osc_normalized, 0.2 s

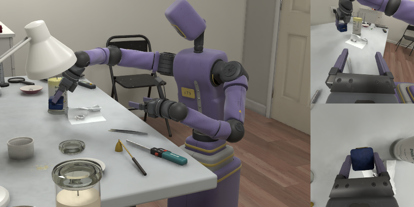R 540 -343 104, 41 -38 -83, -68 -73 0, 54. L 400 -41 117, 0 -100 0, -100 0 0, 68. Camera 1569 1003 575, -74 -61 -28, -64 77 2

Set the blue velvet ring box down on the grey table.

[0.078, -0.152, -0.081, -0.006, -0.013, -0.124, -0.29, 0.000, 0.000, 0.000, 0.000, 0.000, 0.000, -1.00]
